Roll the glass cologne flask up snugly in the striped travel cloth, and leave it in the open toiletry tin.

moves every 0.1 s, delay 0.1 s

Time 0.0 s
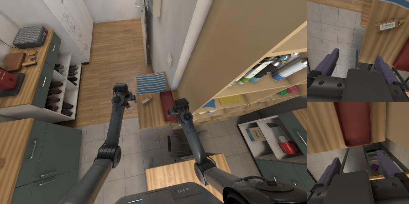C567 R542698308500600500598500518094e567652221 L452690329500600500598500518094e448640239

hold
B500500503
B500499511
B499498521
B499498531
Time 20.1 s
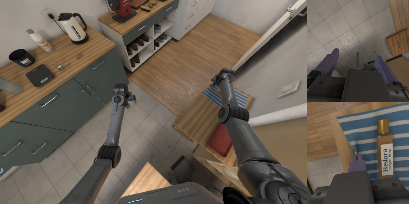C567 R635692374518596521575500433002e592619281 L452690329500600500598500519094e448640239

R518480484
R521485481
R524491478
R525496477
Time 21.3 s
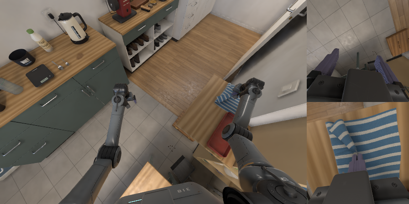C567 R667687345518596521575500433002e602631262 L452690329500600500598500519094e448640239

R513512487
R506516493
R501515500500500500511
R499510501
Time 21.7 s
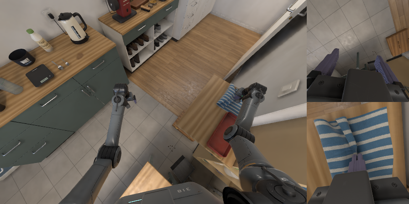C567 R669693343518596521575500434002e603631261 L452690329500600500598500519094e448640239

hold
R500500500
hold
hold
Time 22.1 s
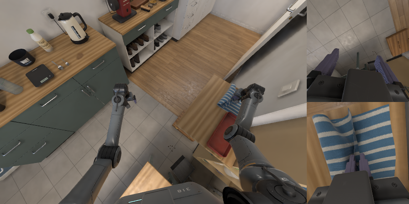C567 R669694343518596521575500434013e603631261 L452690329500600500598500519094e448640239

R500498500
R500489500
R499479500500500500540
R495477505500500500540
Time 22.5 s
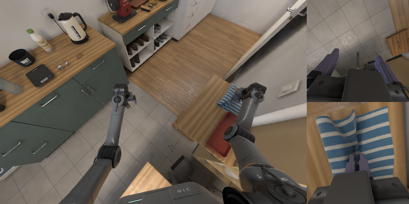C567 R669689343518596521575500434013e603631261 L452690329500600500598500519094e448640239

R490481510500500500540
R485488514500500500540
R483495515500500500540
R484500514500500500540
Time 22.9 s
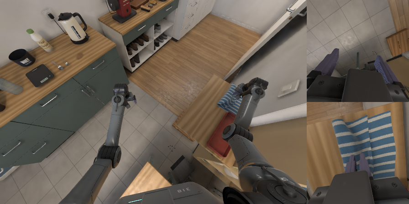C567 R663683348518596521575500434027e601631263 L452690329500600500598500519094e448640239

R487502512500500500539
R493501507
hold
R500500500
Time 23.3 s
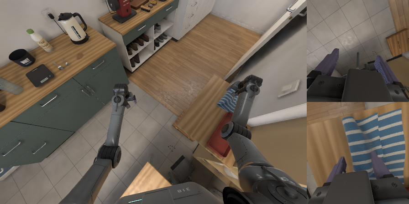C567 R659683352518596521575500433066e600630264 L452690329500600500598500519094e448640239

hold
hold
hold
R501509499
R501517499500500500493
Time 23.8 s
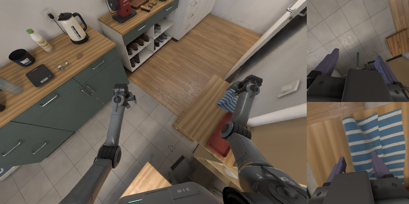C567 R660685352518596521575500434066e600630264 L452690329500600500598500519094e448640238

R501518499
R501514499500500500465
R500508500
hold
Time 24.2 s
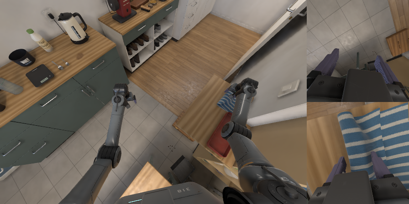C567 R660691351518596520575500434066e600630265 L452690329500600500598500518094e448640239

R500500500
hold
hold
R500500500
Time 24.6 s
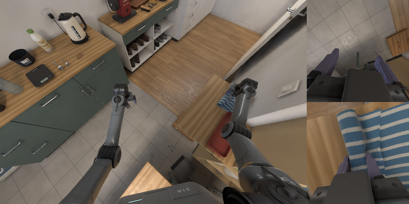C567 R660691351518596521575500434041e600630265 L452690329500600500598500519094e448640239

hold
R499500501
R495499505505500505500
R491498509510500511500
R486497513515500516500
R482496516518501520500
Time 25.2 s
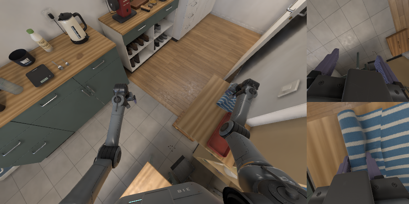C567 R657690354507595530574515434041e596630267 L452690329500600500598500519094e448640239

R481497517519500522500
R481498517520500522500
R482499516520500522500
R483499515519500520500
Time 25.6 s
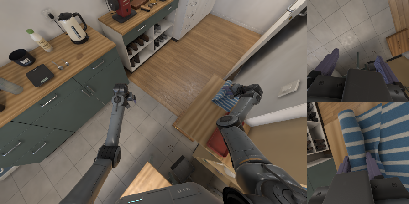C567 R649689361477579557561557445041e595624274 L452690329500600500598500518094e448640238

R486500513515500517500
R489500510511500512510
R495499505506500506507
hold
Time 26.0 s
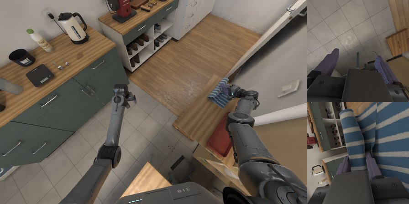C567 R643689367461558571545580460045e602620274 L452690329500600500598500518094e448640239

hold
hold
R501501498495500495500
R504500496489500489500
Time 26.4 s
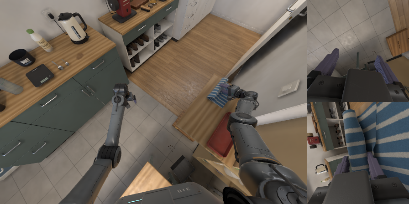C567 R643689366462559571546579459048e600621275 L452690329500600500598500519094e448640239

R505496495483500482500
R507493494478500476500
R507492495477500474500
R507493494477500474500
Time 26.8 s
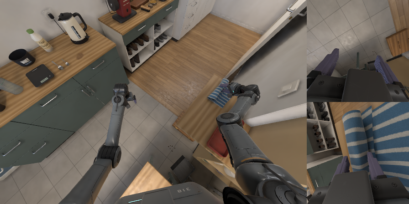C567 R646687364488588547568541439048e591627273 L452690329500600500598500519094e448640239

R503493498479500476524
R494493505482500480500
R492495506487500486500
R496498503494500493500
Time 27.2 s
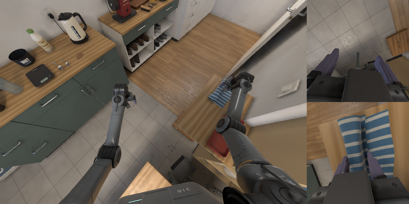C567 R646684364515596523574505433060e595627271 L452690329500600500598500518094e448640238

hold
hold
hold
hold
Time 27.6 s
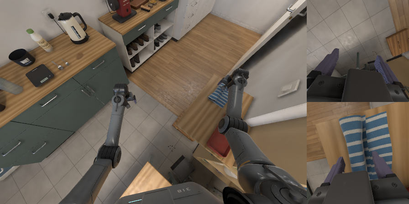C567 R645684364519596521574500433072e596626272 L452690329500600500598500519094e448640239

hold
R499508502
R497516503500499500482
R497517502
R499514500500500500460
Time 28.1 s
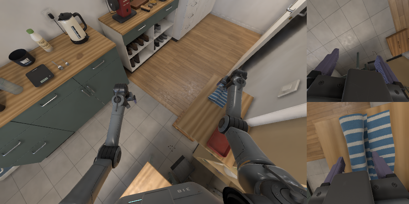C567 R644688365518596521575500434072e595626273 L452690329500600500598500519094e448640239

R500508500500500500460
R501502500500500500468
hold
hold
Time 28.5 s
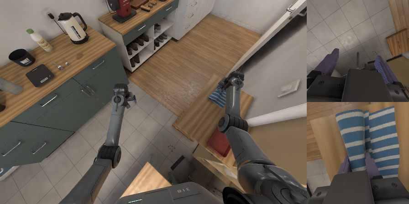C567 R644691365518596521575500433036e595625273 L452690329500600500598500519094e448640239

R500500500
R500500500501500501500
R500499500506500506500
R501498500511500513500
R502497499516500519500
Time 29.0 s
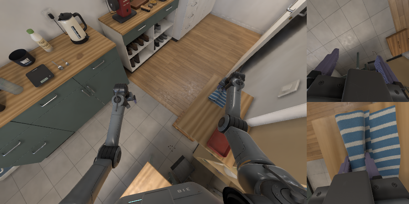C567 R644691365512596526574509434036e594627272 L452690329500600500598500519094e448640238

R502497498520500522500
R502498497522500523500
R502499497521501523500
R501500499517501519500
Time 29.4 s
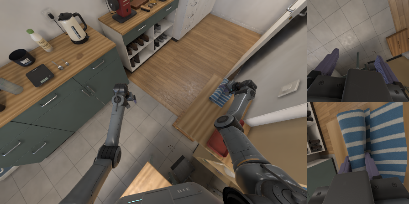C567 R645690364481582554564552443036e593625274 L452690329500600500598500519094e448640239

R501500500513500514510
R500500500507500508508
hold
R500500500
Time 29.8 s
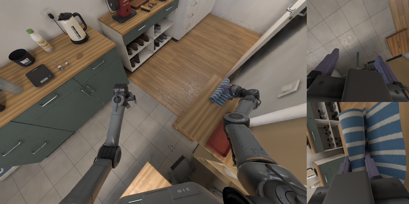C567 R646689364468568566553571453043e598623274 L452690329500600500598500518094e448640239

hold
R503499497496500496500
R505497495491500491500
R505495495486500485500
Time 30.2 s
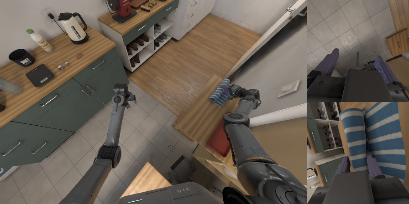C567 R647689363472574561557564448044e596624274 L452690329500600500598500518094e448640239

R507492494482500480500
R508491493478500476500
R509492493477500474528
R503493498480500478500
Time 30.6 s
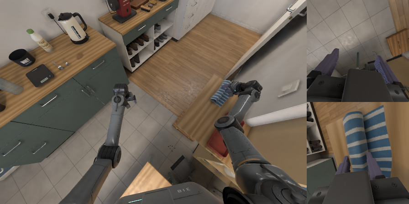C567 R650685360503594534573522435044e594629269 L452690329500600500598500519094e448640239

R495494504485500483500
R495497504491500490500
R498500501
hold
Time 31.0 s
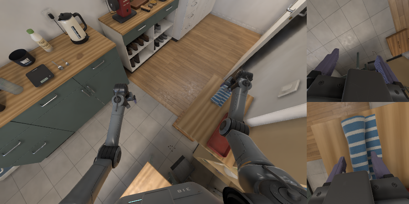C567 R649684361519596520574500433072e598627269 L452690329500600500598500519094e448640238

hold
hold
hold
hold
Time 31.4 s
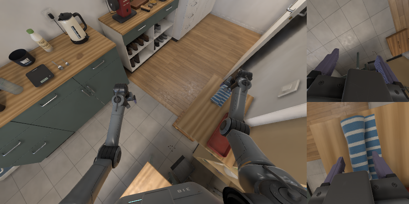C567 R649684361518596520574500433072e598627269 L452690329500600500598500519094e448640239

R499508501
R499516501500499500487
R499517500
R500513500500500500460
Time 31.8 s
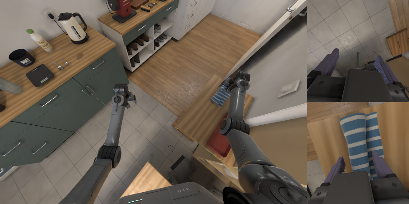C567 R649689361518596520575500434072e598627270 L452690329500600500598500519094e448640239

R500508500500501500460
R500502500500500500460
R500500500500500500467
hold
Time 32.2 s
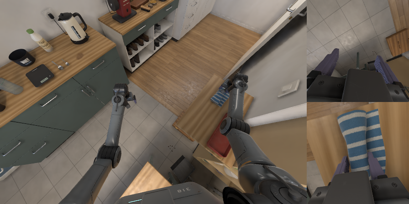C567 R649691361518596520574500433041e598627270 L452690329500600500598500519094e448640239

hold
R499500500501500501500
R498499502505500505500
R497498504510500510500
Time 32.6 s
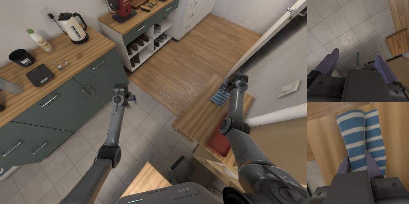C567 R648691361515596523574504433041e597627270 L452690329500600500598500519094e448640239

R495497505515500516500
R494496505518500520500
R494497506520500522500
R494498506521500522500
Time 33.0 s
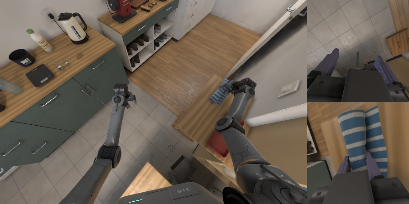C567 R646690364488587547567542439041e593627272 L452690329500600500598500519094e448640239

R494499505520500522500
R494500505518500520500
R495500505515500517500
R496500504511500513510
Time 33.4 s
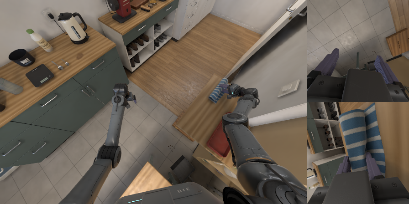C567 R644689366465564568550575456041e601622274 L452690329500600500598500518094e448640238

R498499502506500507507
R500499500
hold
R500501499499500499500
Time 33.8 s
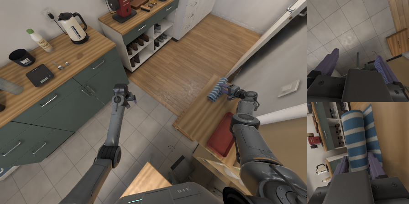C567 R643689367461558572545580460049e605620273 L452690329500600500598500519094e448640238

R502501497495500494500
R504500496489500489500
R505498494482500482500
R507495494478500476500
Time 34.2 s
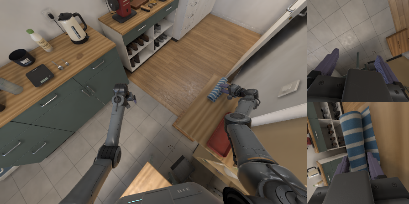C567 R645689365472574561557564448048e596624274 L452690329500600500598500519094e448640239

R506492495477500473500
R507491494476500473524e498511489
R501492498478500476500e507502495
R494493506481500479500
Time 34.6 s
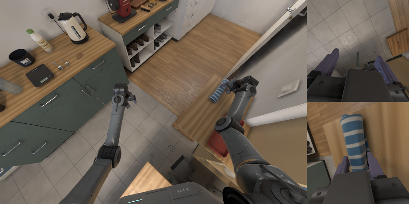C567 R647684363510596528574512433062e594629270 L452690329500600500598500519094e448640239

R493496506487500486500
R497498503
R500499500499499499500
hold
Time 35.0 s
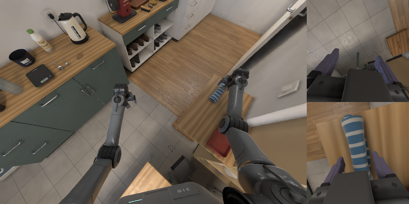C567 R645684364518596520574500433072e596626272 L452690329500600500598500519094e448640239

hold
hold
hold
R499508500
R499516500500500500482
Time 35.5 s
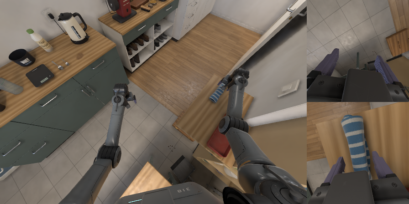C567 R645684364518596520575500433072e596626272 L452690329500600500598500519094e448640239

R499518500
R500514501500500500460
R501508501500500500460
R501502500501500500460
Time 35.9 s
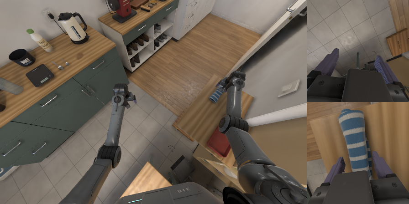C567 R645691365518596520575500433067e596625273 L452690329500600500598500518094e448640239

R500500499500500500467
hold
R499500500500500500500
R499500500501500501500
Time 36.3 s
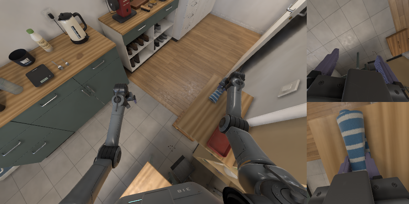C567 R645691364518596520575500433037e596625272 L452690329500600500598500519094e448640238

R500499500506500507500
R500498501512500513500
R501497500517500518500
R501497499520500522500
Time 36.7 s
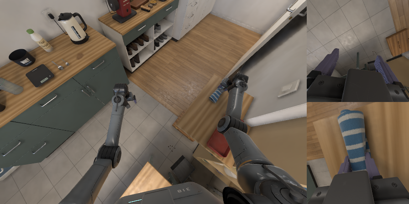C567 R645690365505595532573518435037e593628271 L452690329500600500598500519094e448640239

R501498498521500523500
R501499498521500523500
R501500499517501519500
R500500500512501514510
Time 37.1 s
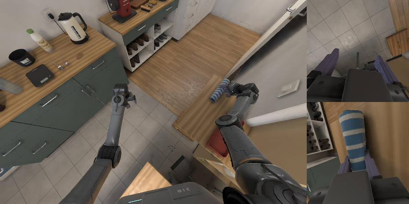C567 R646690364475576559560561447037e595624274 L452690329500600500598500519094e448640239

R500500500507500508507
hold
hold
hold
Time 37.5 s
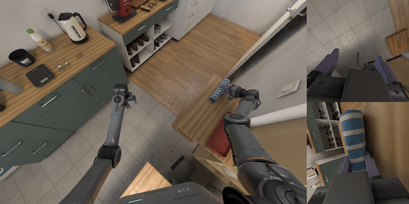C567 R646690364468568566553571453045e599623274 L452690329500600500598500519094e448640239

R500500500
hold
R502498498496500496500
R505496496492500491500
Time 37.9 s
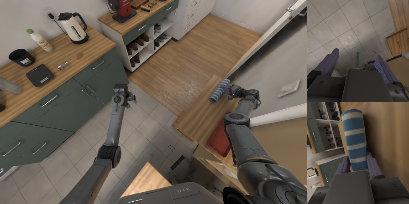C567 R646689364468569565553570452044e597623274 L452690329500600500598500519094e448640239

R506495495486500485500
R507494494481500480500
R508492493478500476500
R508492492477500475528
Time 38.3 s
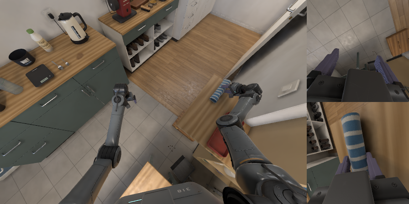C567 R649687361489588546568541439044e593629270 L452690329500600500598500519094e448640239

R502493498480500478500
R496494504485500483500
R495496504491500490500
hold
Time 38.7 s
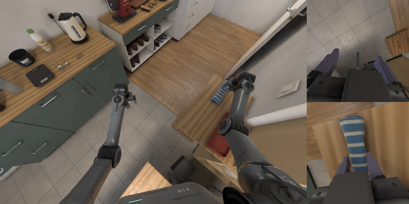C567 R649684361517596521574502433059e598628269 L452690329500600500598500519094e448640238

R500500500
hold
hold
hold
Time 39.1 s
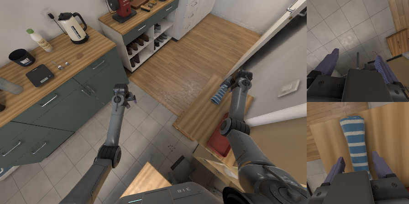C567 R649684361518596520574500433072e598627269 L452690329500600500598500519094e448640239

hold
R500511500
R501520499500499500487
R500520499
R500515500500500500460
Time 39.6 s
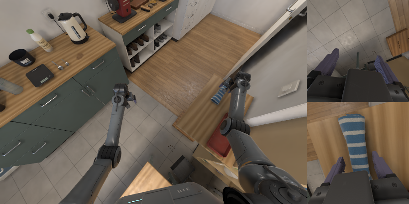C567 R649689361518596520575500433072e598627270 L452690329500600500598500519094e448640239

R500510500500500500464
R501506500
hold
hold
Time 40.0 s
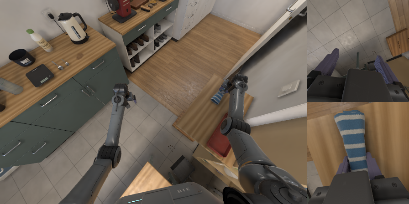C567 R650692361518596520575500433042e598626270 L452690329500600500598500519094e448640238

hold
R499502499 L500498500
R499497499e500494499 L500494500e500494500
R499490499e500487499 L500487500e500486500
R500481500e500482499 L500481500e500481500
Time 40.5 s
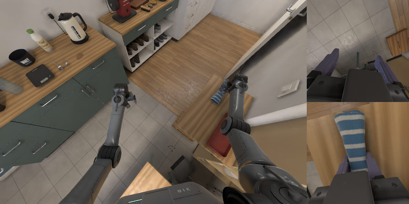C567 R649693361518596520575500434042e598626270 L452689329500600500598500519094e448639239

R501475501e499481499 L500476500e500480500
R501475500e499481499 L500476500e500480500
R500478500e500481499 L500479500e500480500
R500480500e500481499 L500481500e500480500
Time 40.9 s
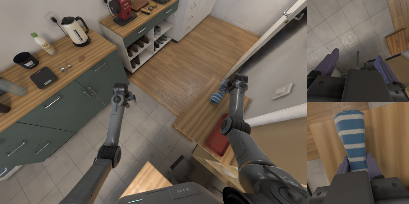C567 R649692361518596520575500433042e598626270 L452688329500600500598500519094e448639239

R500479501e500481500 L500481500e500480500
R500479501e500481500 L500481501e500480500
R500480500e500481499 L500481501e500480500
R500481500e500481499 L500481500e500480500
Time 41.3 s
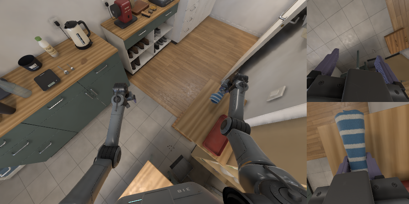C567 R649691361518596520575500434042e598626270 L452688329500600500598500518094e448639239

R500480500e499481500 L500480500e500481500
R501480500e499481500 L500481500e500481500
R500480501e500481500 L501481500e500481500
R500481500e500481500 L501482500e500481500
